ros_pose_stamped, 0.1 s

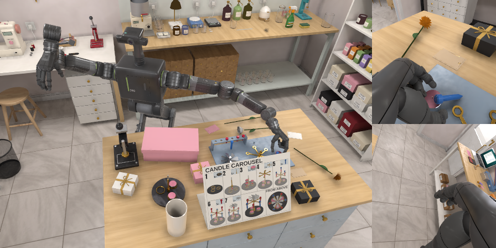R 480 -247 455, 0 0 -100, 100 0 0, 96, tips 15 -12 123, 21 106 124, 4 106 125, -13 107 122, -28 104 102. L 291 899 41, 57 -8 -82, -14 -99 0, 26, tips 15 -18 124, 15 -75 126, 6 -43 74, -10 -40 66, -22 -39 59. Base. Camera 1431 575 1186, -73 -14 -67, -21 98 2
right_pose: {position: {x: 0.4796, y: -0.2473, z: 0.4546}, orientation: {x: 0.707, y: 0.707, z: 0.001, w: 0.001}}
right_gripper: {position: 0.0960}
right_thumb: {thumb_x: 0.0149, thumb_y: -0.0120, thumb_z: 0.1231}
right_index: {index_x: 0.0211, index_y: 0.1056, index_z: 0.1242}
right_middle: {middle_x: 0.0039, middle_y: 0.1063, middle_z: 0.1253}
right_ring: {ring_x: -0.0125, ring_y: 0.1067, ring_z: 0.1216}
right_little: {little_x: -0.0282, little_y: 0.1043, little_z: 0.1022}
left_pose: {position: {x: 0.2907, y: 0.8989, z: 0.0414}, orientation: {x: 0.951, y: -0.067, z: 0.302, w: 0.020}}
left_gripper: {position: 0.0263}
left_thumb: {thumb_x: 0.0154, thumb_y: -0.0179, thumb_z: 0.1242}
left_index: {index_x: 0.0153, index_y: -0.0751, index_z: 0.1255}
left_middle: {middle_x: 0.0065, middle_y: -0.0433, middle_z: 0.0740}
left_ring: {ring_x: -0.0097, ring_y: -0.0399, ring_z: 0.0660}
left_little: {little_x: -0.0216, little_y: -0.0391, little_z: 0.0592}
base: {forward: 0.0000, left: 0.0000, turn_left: 0.000}

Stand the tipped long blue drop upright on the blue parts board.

right_pose: {position: {x: 0.4794, y: -0.2474, z: 0.4546}, orientation: {x: 0.707, y: 0.707, z: 0.001, w: 0.001}}
left_pose: {position: {x: 0.2903, y: 0.8986, z: 0.0387}, orientation: {x: 0.951, y: -0.067, z: 0.302, w: 0.020}}
left_gripper: {position: 0.0210}
left_thumb: {thumb_x: 0.0154, thumb_y: -0.0209, thumb_z: 0.1242}
left_index: {index_x: 0.0153, index_y: -0.0701, index_z: 0.1255}
left_middle: {middle_x: 0.0065, middle_y: -0.0433, middle_z: 0.0741}
left_ring: {ring_x: -0.0098, ring_y: -0.0399, ring_z: 0.0655}
left_little: {little_x: -0.0214, little_y: -0.0390, little_z: 0.0591}
